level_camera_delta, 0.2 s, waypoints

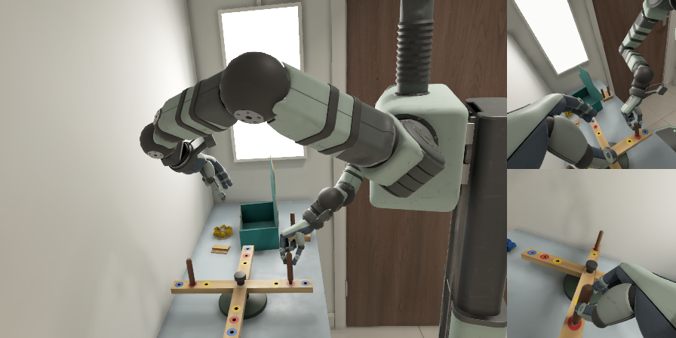R 49 584 863, -18 84 -51, -95 -2 30, 4, tips 13 27 104, 13 50 106, 6 38 53, -8 35 47. L -94 322 774, 48 88 -4, -7 0 -100, 53, tips 12 -7 105, 20 -72 106, 6 -72 105, -9 -34 55. Base. Camera 720, -3 34 94, 100 8 0

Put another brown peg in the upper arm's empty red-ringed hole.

R500506500500500500496t502513496i502487495m500499501r500500500 L500500500500500500499t500501500i500501500m500500500r500500500 B500500500
